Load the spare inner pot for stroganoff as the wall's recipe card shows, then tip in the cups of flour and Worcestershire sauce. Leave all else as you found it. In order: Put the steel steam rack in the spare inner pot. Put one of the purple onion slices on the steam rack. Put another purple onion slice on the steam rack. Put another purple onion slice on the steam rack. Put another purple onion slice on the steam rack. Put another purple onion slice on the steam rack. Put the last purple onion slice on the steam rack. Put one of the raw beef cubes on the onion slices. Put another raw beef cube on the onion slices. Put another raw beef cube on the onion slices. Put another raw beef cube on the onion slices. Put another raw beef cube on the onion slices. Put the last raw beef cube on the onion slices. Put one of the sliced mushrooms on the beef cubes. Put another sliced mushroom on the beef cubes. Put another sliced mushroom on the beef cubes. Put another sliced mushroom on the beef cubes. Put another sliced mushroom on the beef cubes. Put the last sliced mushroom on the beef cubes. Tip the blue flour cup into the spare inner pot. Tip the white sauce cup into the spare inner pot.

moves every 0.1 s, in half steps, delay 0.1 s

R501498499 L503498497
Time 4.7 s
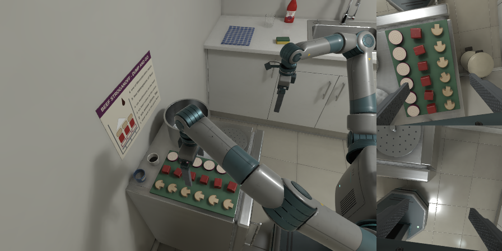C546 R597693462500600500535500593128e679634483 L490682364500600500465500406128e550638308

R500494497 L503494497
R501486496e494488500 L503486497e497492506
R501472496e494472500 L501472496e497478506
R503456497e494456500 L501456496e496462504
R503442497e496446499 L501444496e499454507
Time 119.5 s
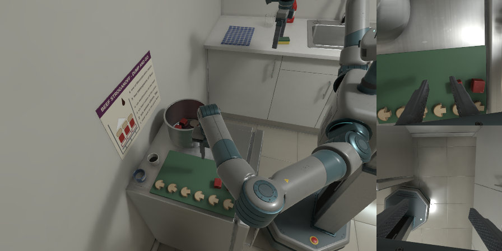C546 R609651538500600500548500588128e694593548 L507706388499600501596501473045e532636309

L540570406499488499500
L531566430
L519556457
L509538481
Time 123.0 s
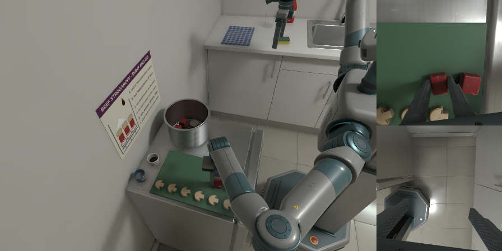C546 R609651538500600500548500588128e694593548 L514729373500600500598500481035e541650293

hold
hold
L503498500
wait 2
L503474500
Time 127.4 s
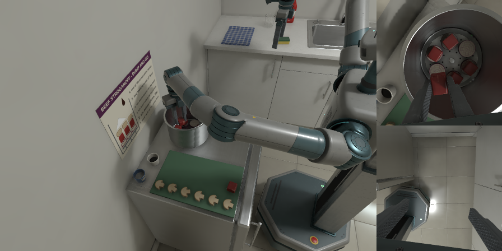C546 R609651539500600500548500588128e694593548 L473701445500600500589500545034e520630373

L497612492
L498594493
L498568493
L500548494
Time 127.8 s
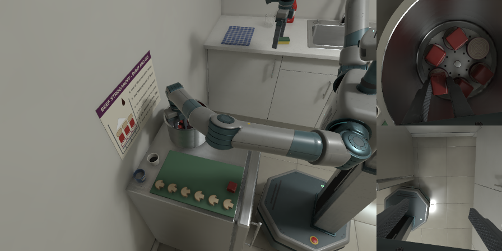C546 R609651539500600500548500588128e694593548 L472719444500600500589500545034e517639371

L501526496
L503510497500500500508
hold
L501498499
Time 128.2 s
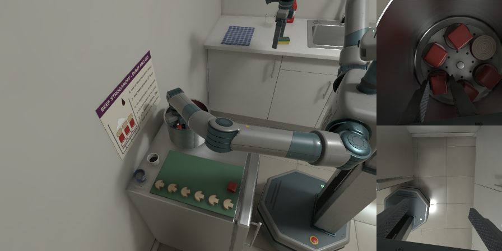C546 R609651539500600500548500588128e694593548 L472724443500600500589500545042e516642371

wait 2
L503476500
L503448500
L504412501
L506386503
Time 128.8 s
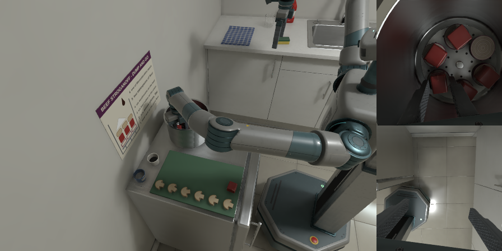C546 R609651539500600500548500588128e694593548 L472721443500600500589500545042e517641371

L507370504
L510364501
L521370484500492500500e520432497
L534388461500486500508
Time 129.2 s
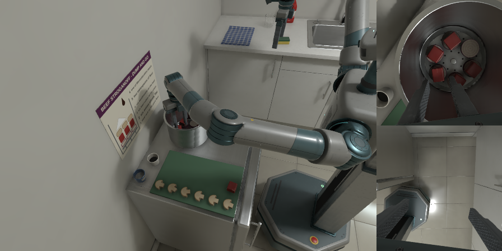C546 R609651538500600500548500588128e694593548 L473702444500600500589500545042e519632372

L553428429500480500500
L568470405500478500500
L575506389499476499500
L579524385499474499500
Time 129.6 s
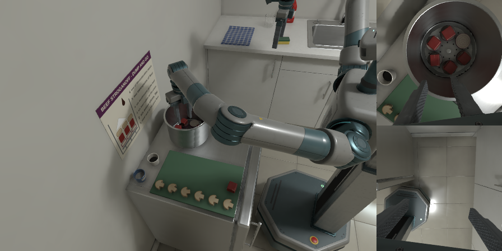C546 R609651539500600500548500588128e694593548 L479688438499600500585500552050e522622360

L579536385500474497500
L579542387500476497500e522512375
L578546389500476497500
L578548389499476499500
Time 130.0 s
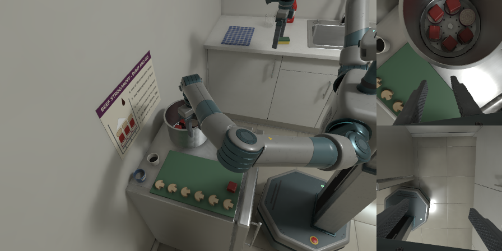C546 R609651538500600500548500588128e694593548 L493692417499600500576501565050e525623337

L579550390499476499500
L579552390500476497500
L576552390500476497500
L576552390500474497500e545546391
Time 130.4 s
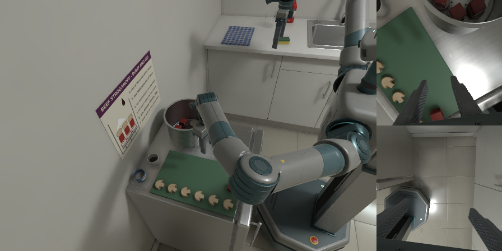C546 R609651538500600500548500588128e694593548 L506701399499600500566501575050e531627318

L578552392499476499500
L576552393500476500500
L575552397499476499500
L568554405499478499500
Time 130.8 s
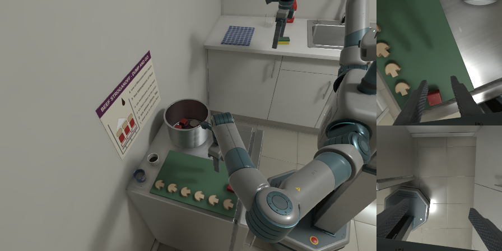C546 R609651538500600500548500588128e694593548 L517708383499600500556500583050e539636299

L553554429499484499500
L534552455
L516534480
hold
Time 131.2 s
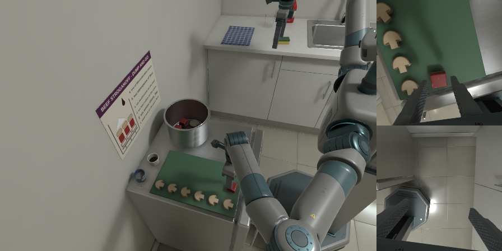C546 R609651538500600500548500588128e694593548 L528719368500600500546500589050e548647286

hold
hold
hold
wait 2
L501498501
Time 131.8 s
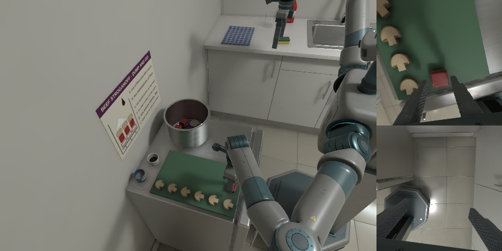C546 R609651538500600500548500588128e693593548 L529721367500600500546500589050e549649285

hold
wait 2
L501516501500498500500
L501534501
L501544501
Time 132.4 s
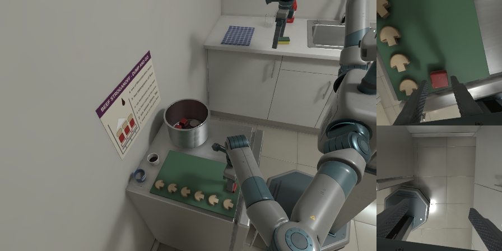C546 R609651538500600500548500588128e693593548 L529721368500600500546500589050e548649285

L501540501
L503526500
L503512500
hold
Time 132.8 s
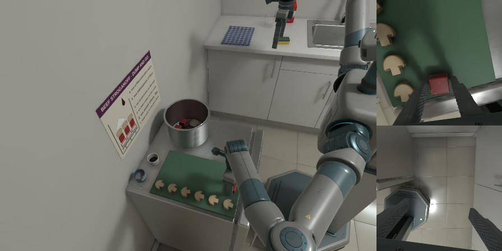C546 R609651538500600500548500588128e693593548 L529728368500600500545500589050e547650286

hold
L501498499501500501497
L501498499500500500496
L503498500500500500497
hold
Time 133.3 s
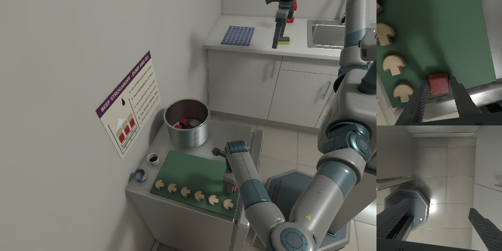C546 R609651538500600500548500588128e693593548 L529729368500600500545500589046e548651286

L501498501500500500497
hold
L501498499500500500497
hold
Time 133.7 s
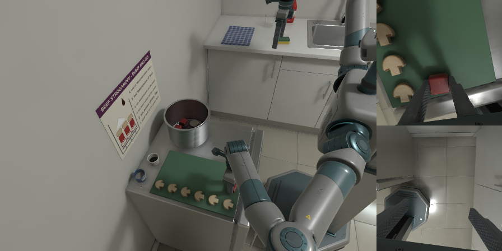C546 R609651538500600500548500588128e693593548 L529729368500600500545500589041e547651286

hold
hold
L503476500
L500450503
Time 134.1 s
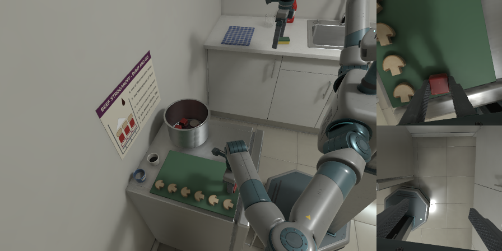C546 R609651538500600500548500588128e693593548 L529729368500600500545500589039e547651286

L494422521
L486406541
L474404569
L466410589
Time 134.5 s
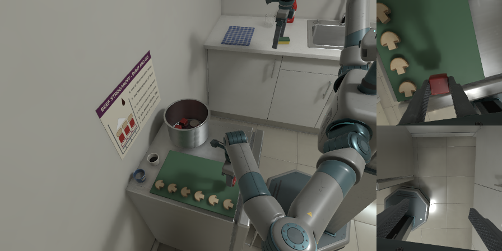C546 R609651538500600500548500588128e693593548 L527717372500600500545500589039e546647288

L460420603
L459424607e446424606
L458426609e454426610
L459428610e459432610
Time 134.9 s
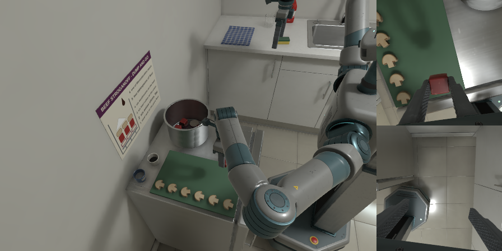C546 R609651538500600500548500588128e693593548 L520703388500600499545500589039e537635303

L458434612e464440614
L457440616
L454450619
L452458620
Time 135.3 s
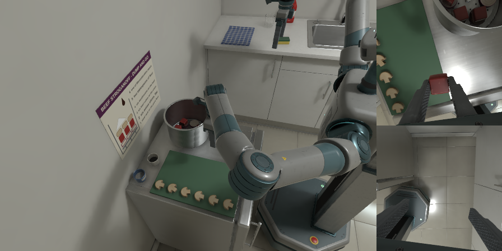C546 R609651538500600500548500588128e694593548 L512692407501600499545500589039e530624322

L451470622
L451478624
L451488624e483490635
L450494626
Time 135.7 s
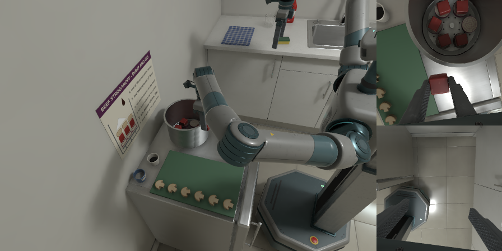C546 R609651538500600500548500588128e694593548 L503688428501600499545500589039e525619343

L450496626
L448498625
L451500622
L452500615
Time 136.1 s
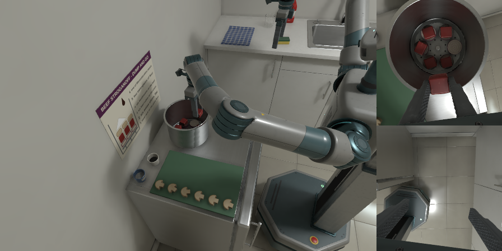C546 R609651539500600500548500588128e694593548 L495687449501600499545500589039e523619366

L460500594
L469500570
L483498539
hold
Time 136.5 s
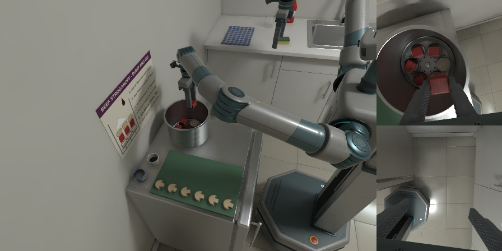C546 R609652539500600500548500588128e694593548 L488687465501600499545500589039e525623387

hold
L500498497
L500498497501500501500
hold
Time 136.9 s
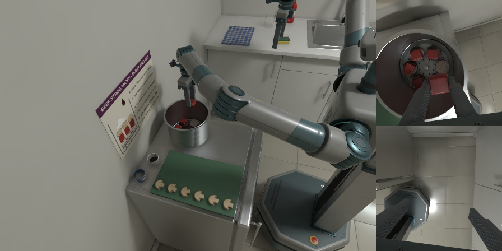C546 R609651538500600500548500588128e694593548 L487687466500600500545500589039e525624389

L501510499
L503530500
L503562500
L504592501
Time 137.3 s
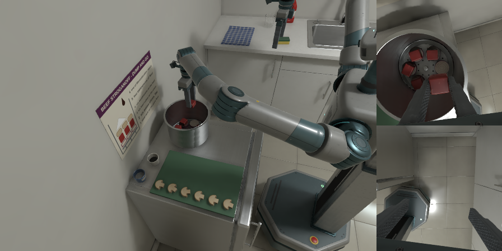C546 R609651539500600500548500588128e694593548 L487690466500600500545500589039e525624389

L504616504
L504626504e483560509
L506622503
L506606503
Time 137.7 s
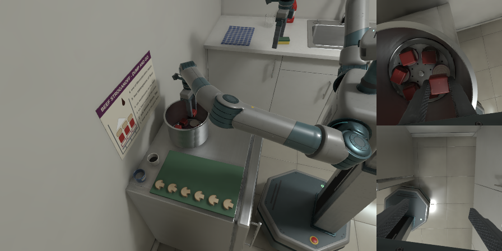C546 R609651539500600500548500588128e694593548 L488709467500600500545500589039e522633389

L506582500
L503558500
L503534500
hold
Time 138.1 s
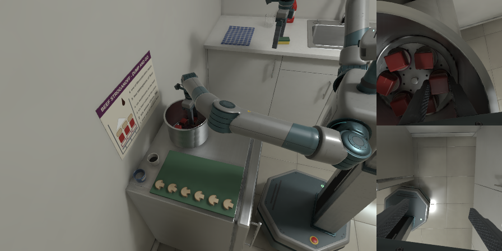C546 R609651539500600500548500588128e694593548 L488723468500600500545500589039e520640390

L501504499500500500508
hold
hold
hold
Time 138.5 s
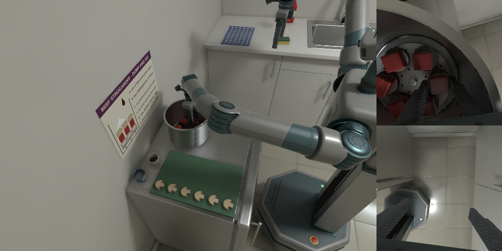C546 R609651539500600500548500588128e694593548 L488724468500600500545500589047e520641390

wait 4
L501498496
hold
hold
L501498496
hold
hold
L498474496
L498446496
L497406494
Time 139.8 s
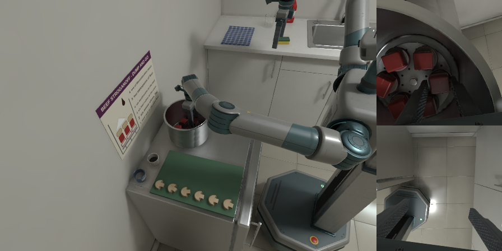C546 R609651539500600500548500588128e694593548 L488724468500600500545500589047e520641390

L498380490
L497362489
L495358482
L489372459500502500500
